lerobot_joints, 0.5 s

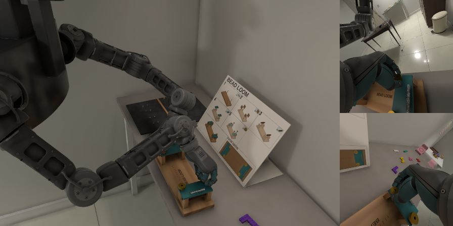R joints 41 7 -49 81 -2 -94 74, 614 -62 96, 2 1 -100, 85 -53 1, 19, tips 13 29 124, 24 63 125, 6 62 125, -10 43 56. L joints 52 34 -66 93 95 -81 -73, 440 71 96, -1 1 -100, 53 85 0, 19, tips 16 -28 124, 24 -62 126, 6 -62 125, -10 -42 56. Torso joints 411. Base. Camera 587 -791 866, -11 82 -56, 99 14 0
{"right_j1.pos": 40.6, "right_j2.pos": 7.2, "right_j3.pos": -48.7, "right_j4.pos": 81.2, "right_j5.pos": -2.0, "right_j6.pos": -93.8, "right_j7.pos": 74.2, "right_grip.pos": 19, "right_thumb_x.pos": 13.4, "right_thumb_y.pos": 29.2, "right_thumb_z.pos": 124.2, "right_index_x.pos": 23.8, "right_index_y.pos": 63.2, "right_index_z.pos": 125.4, "right_middle_x.pos": 6.4, "right_middle_y.pos": 62.4, "right_middle_z.pos": 124.9, "right_ring_x.pos": -10.0, "right_ring_y.pos": 42.6, "right_ring_z.pos": 56.0, "left_j1.pos": 51.6, "left_j2.pos": 34.3, "left_j3.pos": -65.8, "left_j4.pos": 92.8, "left_j5.pos": 94.5, "left_j6.pos": -80.5, "left_j7.pos": -73.3, "left_grip.pos": 19, "left_thumb_x.pos": 15.5, "left_thumb_y.pos": -28.4, "left_thumb_z.pos": 124.3, "left_index_x.pos": 24.0, "left_index_y.pos": -62.0, "left_index_z.pos": 126.0, "left_middle_x.pos": 6.4, "left_middle_y.pos": -62.3, "left_middle_z.pos": 124.9, "left_ring_x.pos": -10.3, "left_ring_y.pos": -42.5, "left_ring_z.pos": 56.3, "t1.pos": 410.6, "forward.pos": 0.0, "left.pos": 0.0, "turn_left.pos": 0.0}

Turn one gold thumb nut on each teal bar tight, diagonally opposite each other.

{"right_j1.pos": 42.0, "right_j2.pos": 4.5, "right_j3.pos": -48.8, "right_j4.pos": 77.5, "right_j5.pos": -3.7, "right_j6.pos": -97.9, "right_j7.pos": 79.6, "right_grip.pos": 4, "right_thumb_x.pos": 16.9, "right_thumb_y.pos": 40.0, "right_thumb_z.pos": 121.4, "right_index_x.pos": 22.7, "right_index_y.pos": 57.4, "right_index_z.pos": 124.3, "right_middle_x.pos": 6.3, "right_middle_y.pos": 57.3, "right_middle_z.pos": 123.4, "right_ring_x.pos": -10.0, "right_ring_y.pos": 42.2, "right_ring_z.pos": 56.1, "left_j1.pos": 52.9, "left_j2.pos": 32.4, "left_j3.pos": -66.4, "left_j4.pos": 90.2, "left_j5.pos": 95.8, "left_j6.pos": -84.4, "left_j7.pos": -79.4, "left_grip.pos": 4, "left_thumb_x.pos": 15.5, "left_thumb_y.pos": -39.6, "left_thumb_z.pos": 121.3, "left_index_x.pos": 22.8, "left_index_y.pos": -54.3, "left_index_z.pos": 123.7, "left_middle_x.pos": 6.3, "left_middle_y.pos": -58.2, "left_middle_z.pos": 123.7, "left_ring_x.pos": -10.3, "left_ring_y.pos": -42.1, "left_ring_z.pos": 56.4, "t1.pos": 410.7, "forward.pos": 0.0, "left.pos": 0.0, "turn_left.pos": 0.0}
